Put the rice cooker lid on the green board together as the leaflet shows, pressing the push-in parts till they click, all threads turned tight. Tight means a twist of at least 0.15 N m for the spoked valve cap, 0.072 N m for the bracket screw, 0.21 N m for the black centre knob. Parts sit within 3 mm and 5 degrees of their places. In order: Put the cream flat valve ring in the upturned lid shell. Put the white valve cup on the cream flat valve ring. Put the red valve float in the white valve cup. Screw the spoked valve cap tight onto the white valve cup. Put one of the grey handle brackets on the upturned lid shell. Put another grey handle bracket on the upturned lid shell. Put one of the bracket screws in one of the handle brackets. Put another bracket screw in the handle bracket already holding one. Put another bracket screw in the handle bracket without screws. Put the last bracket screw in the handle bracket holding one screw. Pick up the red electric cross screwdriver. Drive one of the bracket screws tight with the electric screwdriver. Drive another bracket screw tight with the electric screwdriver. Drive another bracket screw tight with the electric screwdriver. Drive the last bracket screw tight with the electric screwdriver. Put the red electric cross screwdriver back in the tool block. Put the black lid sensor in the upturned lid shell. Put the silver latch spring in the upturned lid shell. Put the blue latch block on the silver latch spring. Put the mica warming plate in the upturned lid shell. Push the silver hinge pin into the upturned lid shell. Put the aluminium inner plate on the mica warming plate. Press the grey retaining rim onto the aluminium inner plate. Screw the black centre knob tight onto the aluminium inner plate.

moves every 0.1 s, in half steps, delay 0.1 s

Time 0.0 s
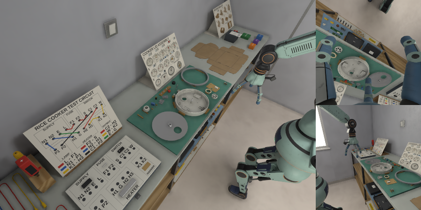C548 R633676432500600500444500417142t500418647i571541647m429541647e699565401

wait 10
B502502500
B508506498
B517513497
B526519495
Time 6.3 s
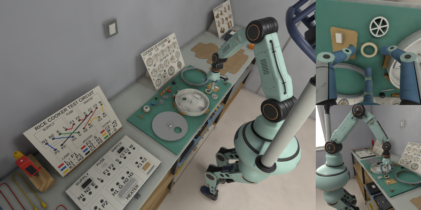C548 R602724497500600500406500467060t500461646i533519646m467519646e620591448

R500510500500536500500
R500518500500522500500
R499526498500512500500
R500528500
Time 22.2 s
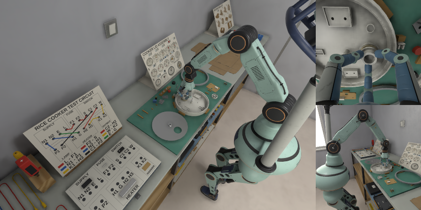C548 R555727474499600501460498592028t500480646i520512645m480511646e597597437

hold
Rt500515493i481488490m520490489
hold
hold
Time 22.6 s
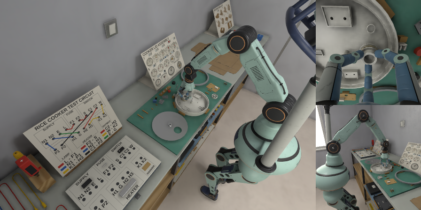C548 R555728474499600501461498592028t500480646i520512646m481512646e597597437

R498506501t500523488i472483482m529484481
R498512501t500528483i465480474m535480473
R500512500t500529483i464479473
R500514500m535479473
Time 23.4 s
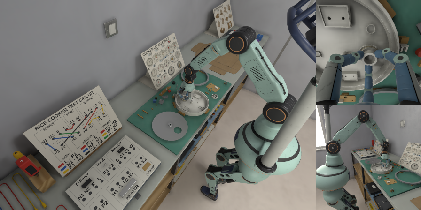C548 R555730474498600502461498592027t500481645i520512645m481512645e596598438

R500530500
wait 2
R500522500
R500516500
R500510500
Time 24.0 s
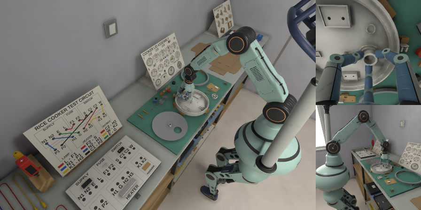C548 R555730474499600502461498592027t500481645i520512645m482512645e596598438

R499504498t500522488i472484483m528483482
R499504498t500508497i490494496m510494496
R500504500t500499500i501500500m499500500
Rt500497500i502501500m498501500
Rt500495500i504502500m497502500
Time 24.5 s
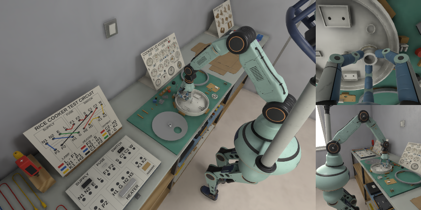C548 R555730474499600502460498592031t500479646i522513646m479513646e596598438

Rt500490500i507503500m493503500
Rt500490501i507504501m492504501
Rt500494501i503501501
Ri500500501m498501501
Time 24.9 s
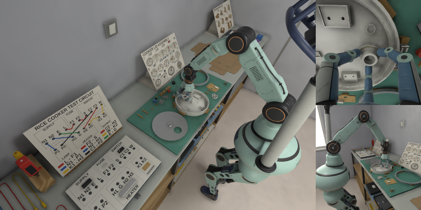C548 R555730474499600502461498592048t500469646i528517646m473516646e596598438

hold
Rm501499500
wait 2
R500490500
R500476500
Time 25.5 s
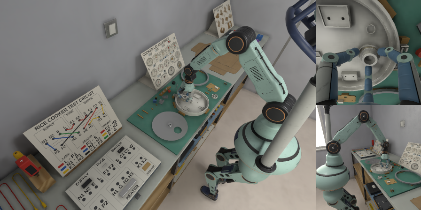C548 R555730474499600501461498592047t500469647i527516647m473516646e596598438

R493456504
R481444512t500504500i496498500m504498500
R454452533t500507498i491495497m509495497
R428474553t500503500i497498500m503498500
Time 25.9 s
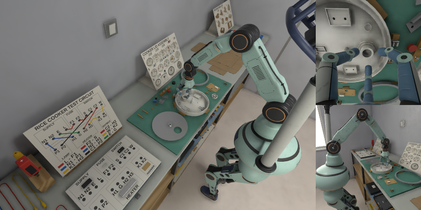C548 R552720476498600502461498592043t500471647i526515647m474515646e598595436

R414490565497502499500t500508497i490494496m509494496
R412500566497502499500t500498501i502501501m498501501
R425514555499500498500t500498501
R442524541
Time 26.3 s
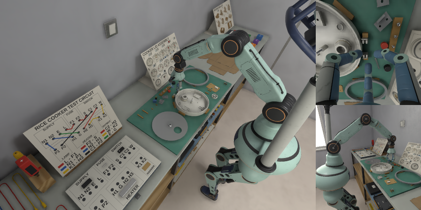C548 R532719491500600500461501592034t500474646i521512646m479512645e589611443

R467526524
R488524511m499501501
R499516503
hold
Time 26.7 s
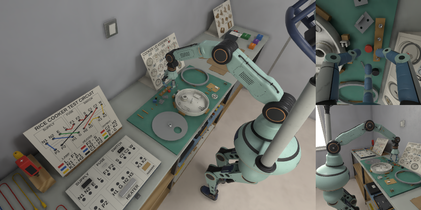C548 R527723494500600500461500592038t500473647i523513646m476514646e586619445

R500500500
hold
hold
R500502500500496500500t500506498i493496498m507495497
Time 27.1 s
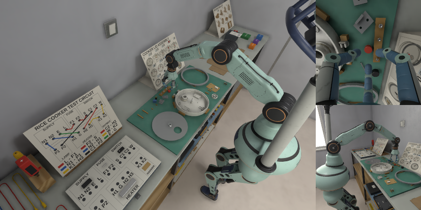C548 R527723494500600500461500592038t500473647i523513646m476514647e586618445

R500502500500488500500t500503500i498499500m503498500
R502504499500478500500t500508497i491495496m510494496
R502506499500470500500t500498501i501501501m498501501
R502508499500460500500t500498501m498501501
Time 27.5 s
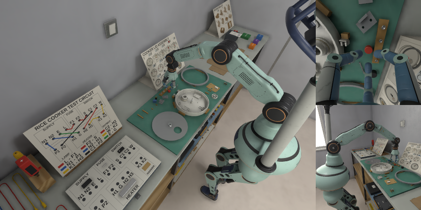C548 R528724494500600500444500583027t500478645i518511645m482510645e586619445

R501510497498454501500
R501508497498458501500i502501501
R500508500500466500500
R500518500500478500500
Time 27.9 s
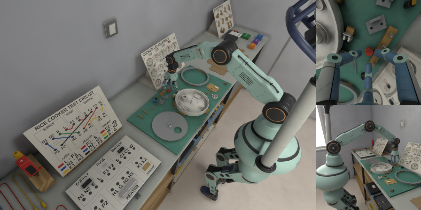C548 R528727493500600499422500563032t500476646i520512646m479512646e586619446

R500526500500490500500
R501528502
R500524500
R500514500500500500500
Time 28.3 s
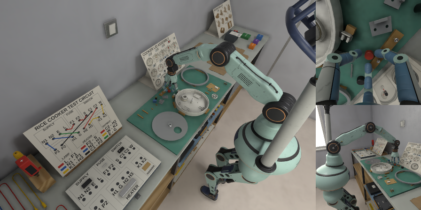C548 R528732493500600499421500561032t500476647i520512646m479512646e585623446

hold
hold
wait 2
Rt500505500i496498500m504498500
hold
